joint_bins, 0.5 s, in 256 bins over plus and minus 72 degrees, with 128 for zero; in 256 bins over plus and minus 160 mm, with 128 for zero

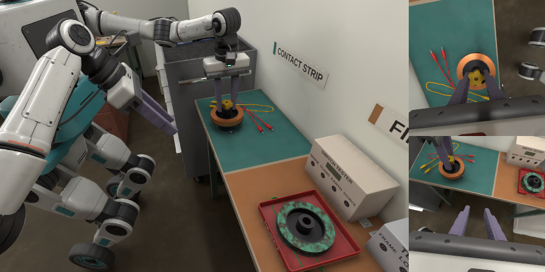R joints 62 44 -50 136 -119 100 53, 431 -132 857, 48 20 -85, 38 -92 0, 39. L joints 76 7 -61 60 -117 105 153, 569 71 782, 0 1 -100, -95 -30 0, 37. Torso joints 215. Base. Camera 583 -552 1176, -12 76 -64, 99 9 -7

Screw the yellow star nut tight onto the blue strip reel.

128 128 128 128 128 128 128 78 133 131 118 128 138 122 28 0 128 128 128 128
